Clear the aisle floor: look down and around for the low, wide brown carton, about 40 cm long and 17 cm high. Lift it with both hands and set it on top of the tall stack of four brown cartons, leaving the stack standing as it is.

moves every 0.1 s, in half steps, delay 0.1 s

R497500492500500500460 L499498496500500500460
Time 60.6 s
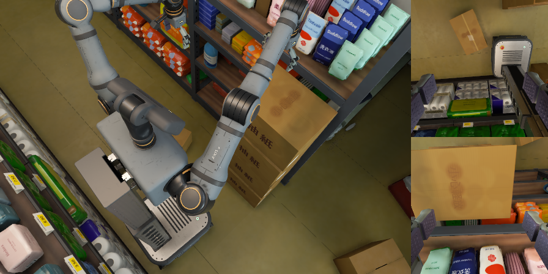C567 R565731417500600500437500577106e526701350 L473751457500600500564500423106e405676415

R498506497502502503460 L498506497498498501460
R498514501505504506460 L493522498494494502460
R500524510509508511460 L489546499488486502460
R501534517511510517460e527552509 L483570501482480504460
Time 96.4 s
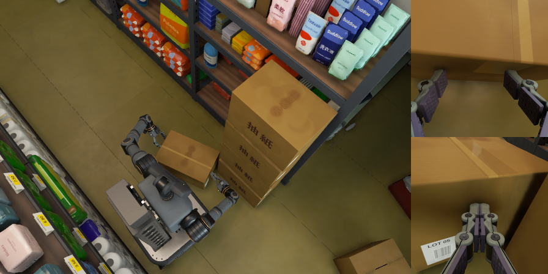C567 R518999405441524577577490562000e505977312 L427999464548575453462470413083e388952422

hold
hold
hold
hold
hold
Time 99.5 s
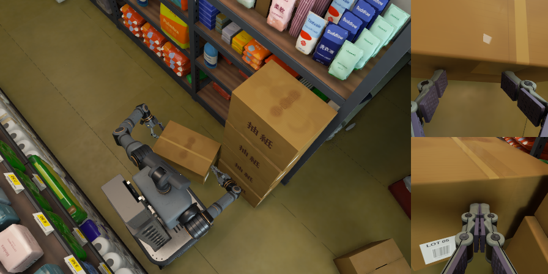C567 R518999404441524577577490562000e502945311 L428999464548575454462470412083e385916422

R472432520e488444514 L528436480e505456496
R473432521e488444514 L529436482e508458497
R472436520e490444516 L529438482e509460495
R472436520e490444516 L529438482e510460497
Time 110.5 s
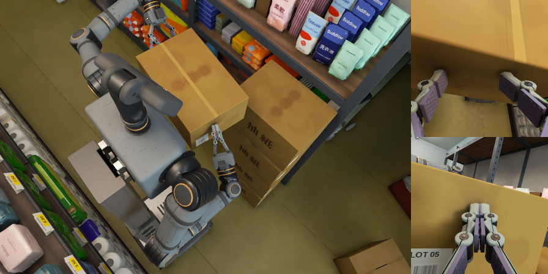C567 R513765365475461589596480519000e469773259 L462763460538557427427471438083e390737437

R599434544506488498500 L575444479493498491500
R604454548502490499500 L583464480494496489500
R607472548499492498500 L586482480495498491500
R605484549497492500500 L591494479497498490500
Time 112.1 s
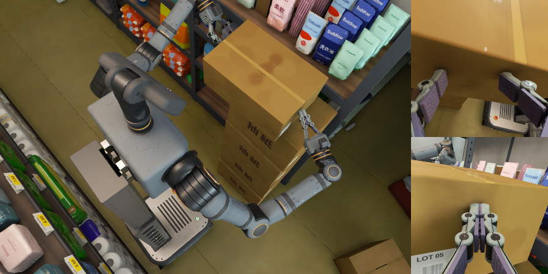C567 R593757375465484592593482532000e541768281 L525756458553557437441472425083e445753434

R578476473487508503500 L615484426501512494500
R564478475488508504500 L602484426501514494500
R546482481490506503500 L583484431502512493500
R531484488491506502500 L567484437501512492500
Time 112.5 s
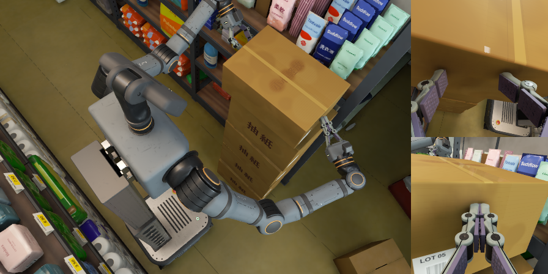C567 R611756367470493595595486529000e550760283 L543756450550560437440472425083e461749429

R515486496493504501500 L550486445
R502490503 L538490452500512490500
R492498512 L526498459
R484506518498498501500 L518506465
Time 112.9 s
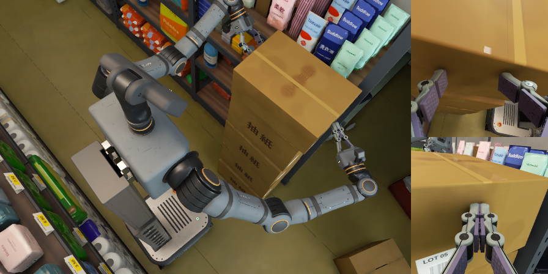C567 R619756362474498596596488526000e554755283 L552757445549561438440472425083e468747425

R477512523 L511510468
R476514524 L508512471
R474514526 L506512469
R474512526 L506512469
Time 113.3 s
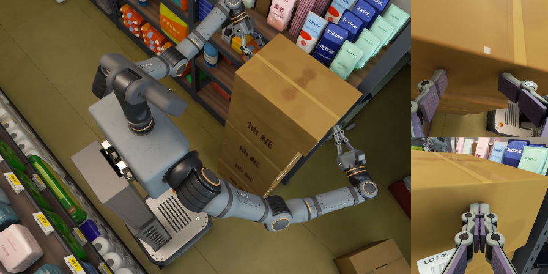C567 R620760361474498597596489526000e554755285 L553761445549562438440473425083e468748424

R474508526 L506508469
R476508524 L506502469
R476506521 L509496470
hold
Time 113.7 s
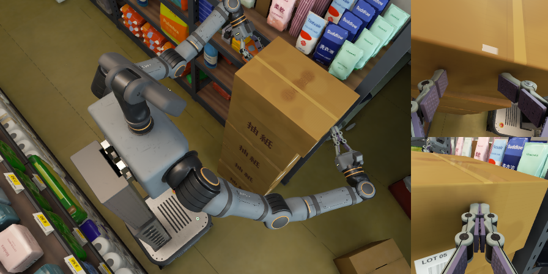C567 R620763361474498597596489525000e554755286 L553765445549562439440472425083e467749424

R477500523499498498500
hold
hold
hold
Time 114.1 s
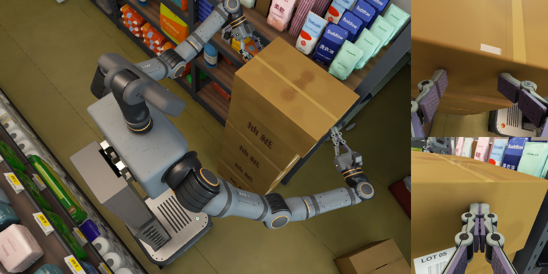C567 R620764361474497597596489525000e554755287 L553765445550562439440474424083e467749424

L511488468
L511490468
L511494468
R481496521 L508498471497512492519
R487496516 L501498476
R496496508499498498540 L492498486
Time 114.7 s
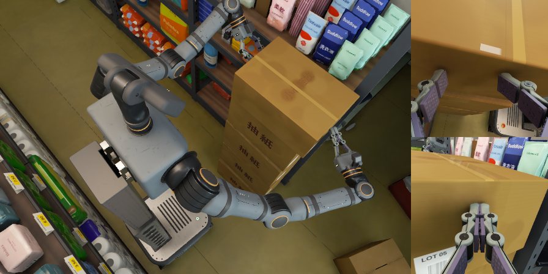C567 R619764361475497597596489525000e554755287 L553765445550561439440474424083e467749424

R508496497499498498540 L478496505
R521496478497500500540 L464494529
R530498445494506499540 L445492546499502496500
R538500413493512501540 L430486560499498496500
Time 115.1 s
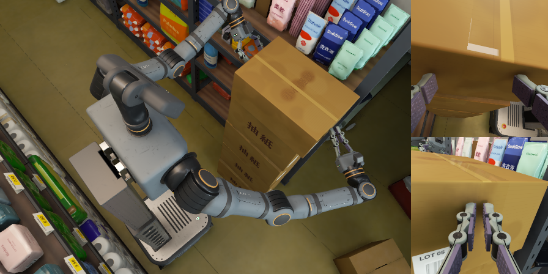C567 R621764360474497596596489526015e557752290 L551765445549559436436474427105e467749425

R538500388492516499540 L414476568502494493500
R534498376492520499540 L405468573504490492500
R528496378492520499540 L404464572505488491500
R524494392492518499534 L411468565504488492500
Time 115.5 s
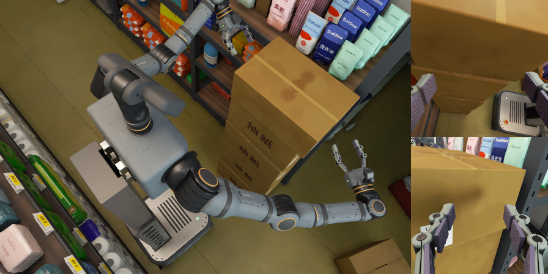C567 R629764344482502598598489519072e559747282 L538762456553558438437477425106e457750431

R518494419492514499500 L430476550503490495500
R512496447494510499500 L453484535502494496500
R504496473 L477490519
L491494507
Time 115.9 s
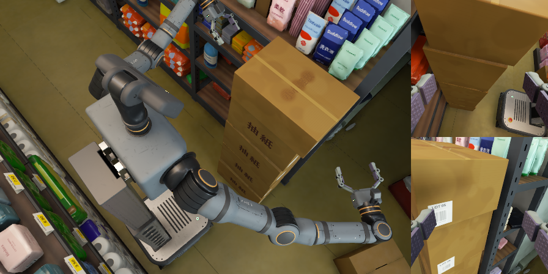C567 R633764328491506599599490510105e558746274 L526758466559558443442481421106e446750436

L496496501
hold
hold
hold
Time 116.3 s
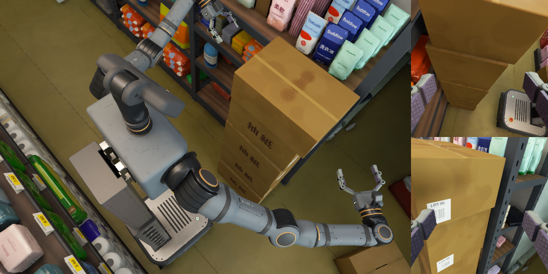C567 R633764327492506599599490509105e557746273 L525757467559557443442482421106e446750436

L496498498500498500500
hold
R491498502 L497498500
R488496502
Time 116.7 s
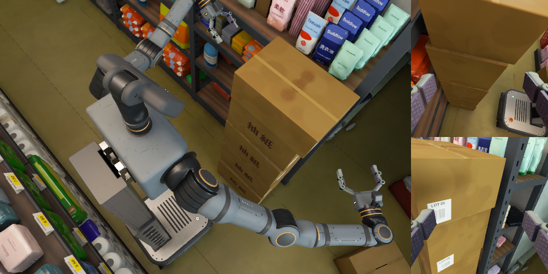C567 R633764327491507599599490509105e557746273 L525757467559557444442482421106e445750436

hold
R492494499500500500500
hold
hold
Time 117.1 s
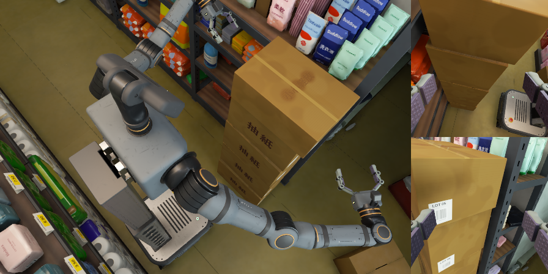C567 R632764327492507599599490509105e556747271 L525757467559557444442482420106e445750436

hold
hold
hold
L496498498
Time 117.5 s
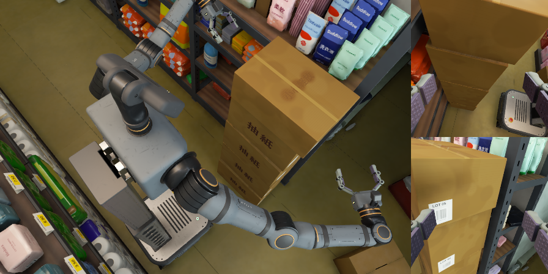C567 R633764327492507599599490509105e556747271 L525757467559557444442482420106e445750436

hold
hold
hold
